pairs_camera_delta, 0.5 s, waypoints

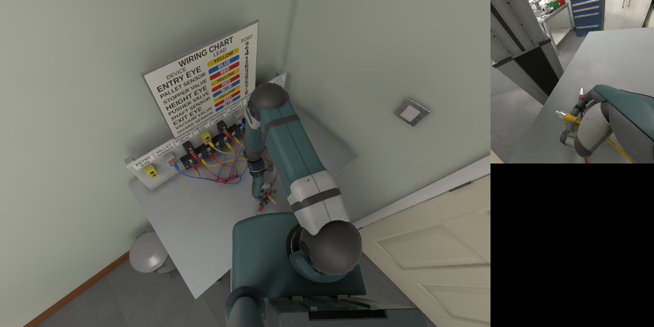R 118 157 942, 73 53 42, -61 79 7, 3, tips 19 33 106, 18 59 108, 7 45 62. Camera 941, 0 -47 -88

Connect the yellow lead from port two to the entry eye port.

position x=-86 y=+44 z=-33 rotation rx=+28.6 ry=+18.0 rz=+14.0 grip=-3 thumb thumb_x=+1 thumb_y=+9 thumb_z=-4 index index_x=+2 index_y=-9 index_z=-5 middle middle_x=+0 middle_y=+0 middle_z=+0
